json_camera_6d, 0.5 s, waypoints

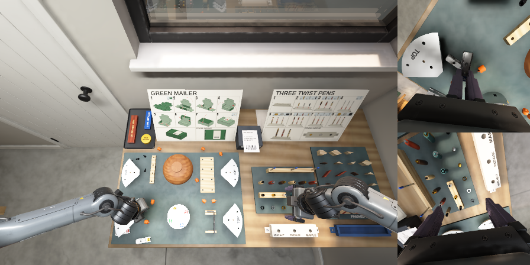R 359 280 731, 0 36 93, -17 92 -36, 94. L -253 342 820, 0 37 93, 82 -53 21, 12. Base. Head 0 69. Camera 1812, 0 -36 -93
{"right": {"position": [0.359, 0.280, 0.731], "rotation": [0.985, 0.161, -0.063, -0.173, 0.918, -0.356], "gripper": 0.094}, "left": {"position": [-0.253, 0.342, 0.820], "rotation": [-0.566, -0.768, 0.301, 0.825, -0.526, 0.209], "gripper": 0.012}, "base": [0.000, 0.000, 0.000], "head": [0.001, 1.200]}

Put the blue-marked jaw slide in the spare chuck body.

{"right": {"position": [0.360, 0.280, 0.731], "rotation": [0.985, 0.161, -0.063, -0.173, 0.918, -0.356], "gripper": 0.094}, "left": {"position": [-0.139, 0.427, 0.762], "rotation": [-0.178, -0.917, 0.357, 0.984, -0.164, 0.068], "gripper": 0.000}, "base": [0.000, 0.000, 0.000], "head": [0.001, 1.200]}
